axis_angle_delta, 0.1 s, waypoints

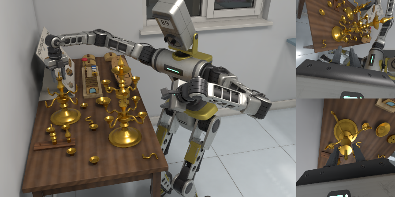R 444 -507 1029, 0 0 -100, -100 7 0, 43. L 409 185 1136, -12 -79 -61, -66 -39 64, 24. Base. Camera 1222 833 1743, -64 -58 -50, -67 75 -1

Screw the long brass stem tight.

right position: 0.0 0.1 0.0; rotation: 0.00 0.00 1.00 15.5
left position: 0.0 0.0 0.0; rotation: 0.81 0.46 -0.36 0.2
base: 0.0 0.0 0.0
